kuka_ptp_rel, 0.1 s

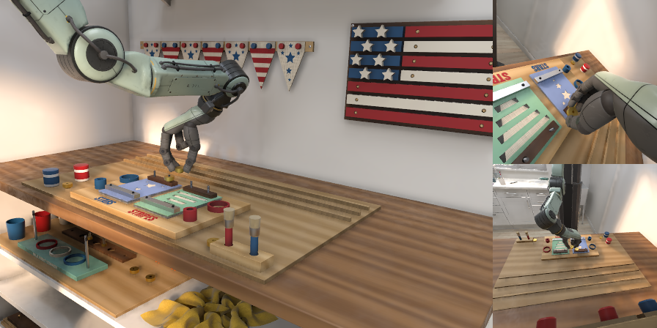R joints -14 32 56 36 -104 -113, 549 236 94, -1 5 -100, -66 75 4, 19, tips 20 37 148, 31 74 149, 8 76 149, -13 52 67. Torso joints 780. Base. Camera 192 -825 380, 45 86 -24, 89 -45 2

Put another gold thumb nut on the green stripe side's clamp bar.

PTP_REL {A1 0.43, A2 2.16, A3 -4.01, A4 -2.37, A5 -1.14, A6 -5.67}
GRIP(3.7)
